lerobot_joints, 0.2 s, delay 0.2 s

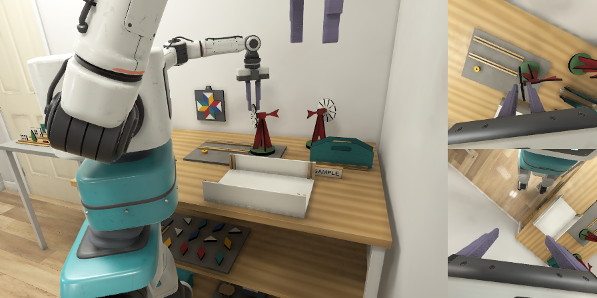R joints 153 8 -130 65 -26 101 -140, 431 -88 1302, 0 0 -100, 0 100 0, 128. L joints 116 66 -116 71 100 -91 -89, 481 527 1022, 0 0 -100, 100 -2 0, 24. Torso joints 391. Base. Camera 164 -631 1311, 14 92 -37, 98 -17 -7
{"right_j1.pos": 152.7, "right_j2.pos": 7.9, "right_j3.pos": -129.6, "right_j4.pos": 64.9, "right_j5.pos": -26.1, "right_j6.pos": 101.2, "right_j7.pos": -139.9, "right_grip.pos": 100, "left_j1.pos": 116.2, "left_j2.pos": 66.3, "left_j3.pos": -116.3, "left_j4.pos": 70.8, "left_j5.pos": 100.1, "left_j6.pos": -91.3, "left_j7.pos": -89.2, "left_grip.pos": 19, "t1.pos": 391.4, "forward.pos": 0.0, "left.pos": 0.0, "turn_left.pos": 0.0}

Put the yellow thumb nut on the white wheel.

{"right_j1.pos": 152.7, "right_j2.pos": 8.0, "right_j3.pos": -129.6, "right_j4.pos": 65.0, "right_j5.pos": -26.1, "right_j6.pos": 101.1, "right_j7.pos": -139.9, "right_grip.pos": 100, "left_j1.pos": 117.4, "left_j2.pos": 65.9, "left_j3.pos": -115.5, "left_j4.pos": 70.1, "left_j5.pos": 100.0, "left_j6.pos": -93.5, "left_j7.pos": -89.4, "left_grip.pos": 19, "t1.pos": 391.4, "forward.pos": 0.0, "left.pos": 0.0, "turn_left.pos": 0.0}
